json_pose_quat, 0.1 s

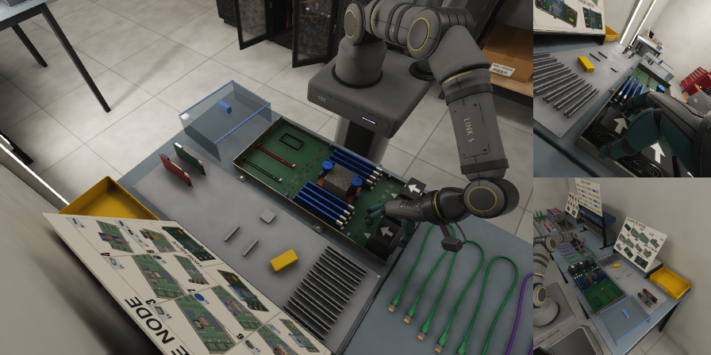R 457 306 59, 24 0 -97, 0 -100 -1, 63, tips 12 1 105, 17 78 106, 3 77 105. Base. Camera 822 309 684, -42 -40 -81, -63 77 -5
{"arm": {"position": [0.457, 0.306, 0.059], "rotation": [0.002, -0.993, 0.003, -0.120], "gripper": 0.063, "thumb": [0.012, 0.001, 0.105], "index": [0.017, 0.078, 0.106], "middle": [0.003, 0.077, 0.105]}, "base": [0.000, 0.000, 0.000]}

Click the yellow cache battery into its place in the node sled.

{"arm": {"gripper": 0.070, "thumb": [0.013, -0.002, 0.105], "index": [0.018, 0.081, 0.105], "middle": [0.003, 0.081, 0.105]}}
